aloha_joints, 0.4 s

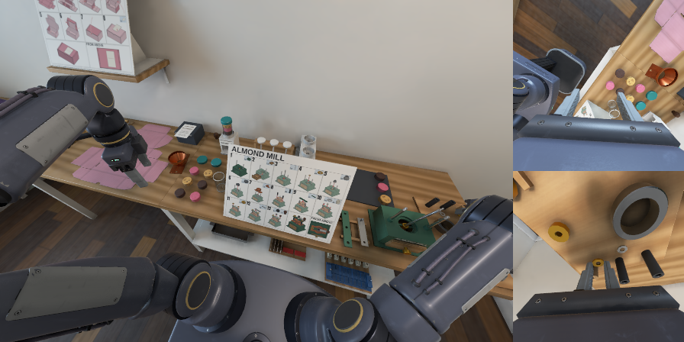R joints 32 53 -42 47 45 54 125, 537 -688 44, 44 -12 -89, 26 96 0, 19. L joints -3 -15 -20 98 -24 90 103, 272 407 281, 0 -1 -100, 87 50 -1, 70. Torso joints 498. Base. Camera 47 18 658, 63 16 -76, 24 -97 0
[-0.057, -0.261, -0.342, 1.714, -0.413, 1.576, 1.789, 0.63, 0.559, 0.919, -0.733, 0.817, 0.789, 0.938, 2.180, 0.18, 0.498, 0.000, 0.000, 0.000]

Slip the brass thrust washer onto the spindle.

[-0.057, -0.261, -0.342, 1.714, -0.413, 1.576, 1.789, 0.63, 0.459, 0.760, -0.789, 0.867, 0.705, 1.047, 2.238, 0.12, 0.498, 0.000, 0.000, 0.000]
